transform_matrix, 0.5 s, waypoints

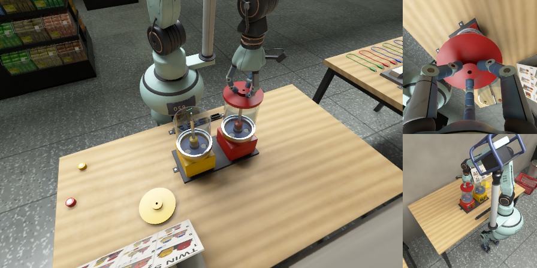R 356 143 321, 0 0 -100, 50 -87 0, 32, tips 0 -24 146, 21 12 146, -21 12 146. Base. Camera 793 -185 718, -61 24 -76, 39 92 -3
matrix: 0.866 0.500 0.000 0.356 0.500 -0.866 0.002 0.143 0.001 -0.002 -1.000 0.321; gripper: 0.032; thumb: 0.000 -0.024 0.146; index: 0.021 0.012 0.146; middle: -0.021 0.012 0.146
base: 0.000 0.000 0.000

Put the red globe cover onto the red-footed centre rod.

matrix: 0.870 0.492 0.007 0.358 0.492 -0.870 -0.003 0.143 0.005 0.006 -1.000 0.304; gripper: 0.017; thumb: 0.000 -0.009 0.139; index: 0.003 0.002 0.137; middle: -0.002 0.001 0.136
